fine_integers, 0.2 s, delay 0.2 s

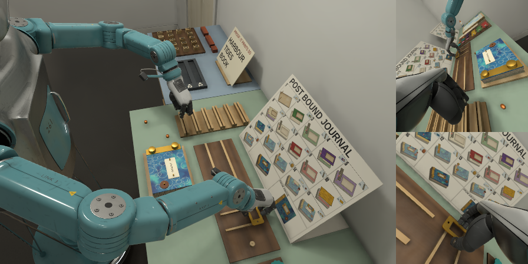R 679 -344 32, 0 0 -100, 100 1 0, 32, tips 15 23 124, 22 69 125, 4 70 125. L 543 32 106, 0 0 -100, -47 88 0, 0, tips 21 -44 80, 18 -48 125, 6 -44 75. Base. Camera 425 -648 781, 17 65 -74, 97 -25 1
67902,-34375,3241,22123,22267,-48,3150,1518,2291,12438,2158,6906,12528,387,6976,12546,54309,3176,10611,-7552,30487,56,0,2144,-4398,8024,1754,-4782,12457,577,-4379,7479,0,0,0

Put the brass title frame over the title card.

64042,-30581,8128,22121,22278,-49,1701,1638,3452,12245,2125,6186,12353,396,6558,12464,54286,3192,10635,-7552,30485,55,0,2143,-4407,8008,1752,-4792,12480,575,-4379,7470,5,-17,-4
